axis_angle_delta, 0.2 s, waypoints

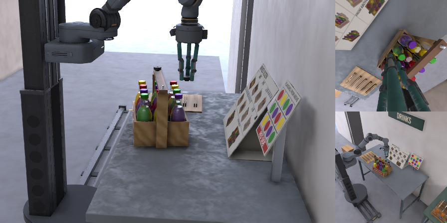R 580 -256 235, 0 0 -100, -2 -100 0, 29. Base. Camera 681 -1989 660, -9 95 -31, 99 11 3

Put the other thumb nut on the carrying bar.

position: -0.9 -1.9 1.5; rotation: 0.02 0.02 1.00 12.5; gripper: 0.0
base: 0.0 0.0 0.0
